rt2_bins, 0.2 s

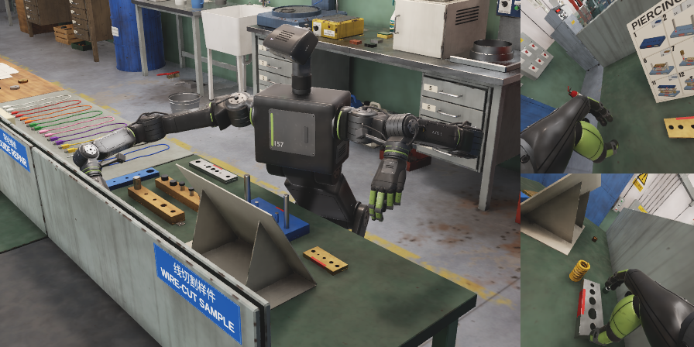R 555 -404 68, 16 22 -96, 60 75 27, 82, tips 15 -3 124, 24 93 125, 6 95 125, -10 40 66, -22 39 60. L 436 396 210, -1 -1 -100, -100 0 1, 33, tips 15 -23 124, 23 -70 126, 6 -70 125, -10 -40 66, -21 -39 59. Base. Camera 1802 771 939, -81 -42 -41, -45 89 -3

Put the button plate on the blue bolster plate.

0 129 130 126 123 132 102 47 128 132 129 128 127 128 128 128 128 128 128 128 128 128 128 128 128 128 128 128 128 168 128 128 128 128 128 128 128 128 128 128 128 128 128 128 128 128 128 128
